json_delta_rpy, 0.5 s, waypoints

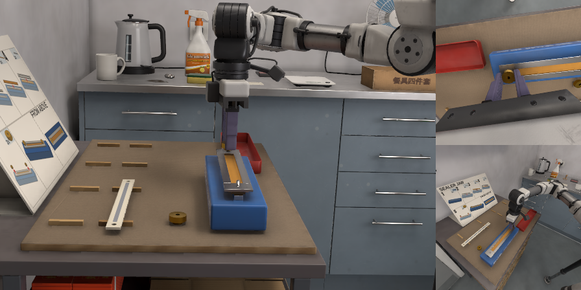R 578 219 94, -1 0 -100, -41 91 0, 25. Base. Camera 316 1295 349, 25 -94 -23, -96 -26 4

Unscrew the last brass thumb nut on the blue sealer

{"arm": {"position": {"x": 0.2, "y": -0.2, "z": 0.1}, "rotation": {"roll": 0.5, "pitch": 0.1, "yaw": 35.8}, "grip": 0.34}}
